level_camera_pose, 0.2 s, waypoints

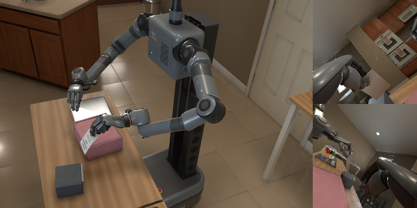R -359 951 1202, 2 71 -71, -1 -71 -71, 10, tips 17 33 124, 25 61 125, 6 60 125, -13 40 66. L -232 917 992, -70 65 -30, 61 76 22, 0, tips 17 -39 123, 24 -55 125, 6 -52 125, -13 -41 61. Base. Camera 1129, 3 60 80, 100 -5 0
R410738551502571429499429429010t500500500i500500500m500500500r500500500 L442729498430565470561576522000t500500500i500500500m500500500r500500500 B500500500

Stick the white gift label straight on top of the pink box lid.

R410738551502571429499429429011i500499499 L444729523428558461552581525000t500498499i500501500m500502499r500500501
